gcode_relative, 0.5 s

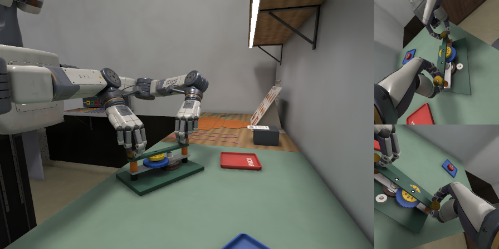R 512 -71 922, 0 0 -100, 86 -51 0, 23, tips 15 27 124, 24 64 125, 6 67 125, -10 40 65, -21 39 58. L 627 89 922, 0 0 -100, 11 99 0, 24, tips 15 -27 124, 24 -65 125, 7 -67 125, -10 -40 64, -21 -39 58. Base. Camera 781 -603 1121, -20 96 -20, 98 20 0

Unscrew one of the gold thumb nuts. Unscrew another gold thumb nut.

T1 G91 G1 X-0.7 Y0.2 Z0.4 A0.1 B0.2 C34.0 S7.0
T1 M100 (thumb) 0.0 2.4 -1.3
T1 M100 (index) -0.5 -1.1 -0.6
T1 M100 (middle) -0.1 -1.0 -0.1
T1 M100 (ring) 0.1 0.2 -4.1
T1 M100 (little) 0.9 1.3 -2.3
T2 G91 G1 X-0.2 Y0.3 Z-0.1 A0.1 B-0.3 C34.5 S7.9
T2 M100 (thumb) -0.1 -6.2 -1.4
T2 M100 (index) -0.3 3.6 -0.9
T2 M100 (middle) -0.5 2.7 -0.6
T2 M100 (ring) 0.1 0.0 -3.4
T2 M100 (little) -0.3 -0.8 -3.0
